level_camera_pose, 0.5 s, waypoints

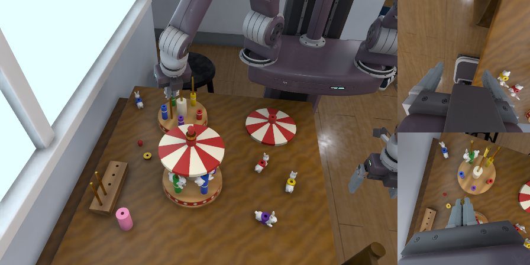R -87 595 727, -14 94 31, 93 1 36, 7. L 469 702 447, 0 100 0, -99 0 16, 94. Base. Camera 829, 0 73 68, 100 0 0
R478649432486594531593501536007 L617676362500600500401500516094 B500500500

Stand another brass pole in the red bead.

R499653452507594533598500478000
